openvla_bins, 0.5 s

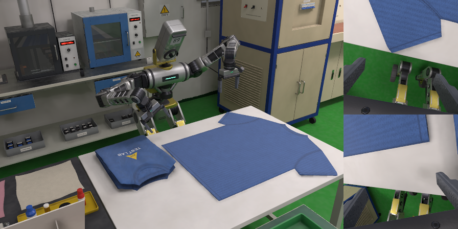R -63 43 1644, 48 64 60, -74 66 -12, 110. L 333 -153 1869, 4 90 43, -87 24 -43, 110. Base. Camera 854, -3 -90 -43

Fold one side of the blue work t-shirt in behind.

150 133 120 105 101 168 255 128 128 128 128 128 128 255 128 128 128
